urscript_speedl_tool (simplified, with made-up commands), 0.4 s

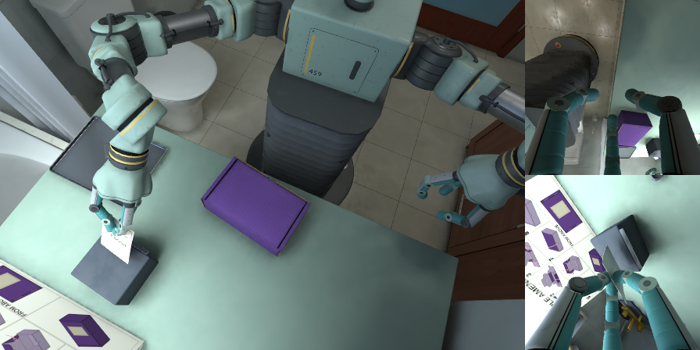R -256 584 142, -32 77 -55, 94 32 -10, 0, tips 0 -7 147, 7 5 147, -7 3 146. L 374 563 197, -19 98 2, 19 6 -98, 44, tips 0 30 147, 26 -16 147, -26 -15 146. Base. Camera 745, 4 92 40, 100 -4 0

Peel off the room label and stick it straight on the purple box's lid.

right: speedl(in_tool([0.028, 0.136, -0.088, 0.02, 0.00, -0.01]), a=5)
right: rq_move(255)
right: set_thumb([0.000, 0.000, 0.000])
right: set_index([0.000, 0.000, 0.000])
right: set_middle([0.000, 0.000, 0.000])
left: speedl(in_tool([0.000, 0.000, 0.000, 0.00, 0.00, 0.00]), a=5)
left: rq_move(174)
left: set_thumb([0.000, 0.000, 0.000])
left: set_index([0.000, 0.000, 0.000])
left: set_middle([0.000, 0.000, 0.000])
set_base([0.000, 0.000, 0.000])
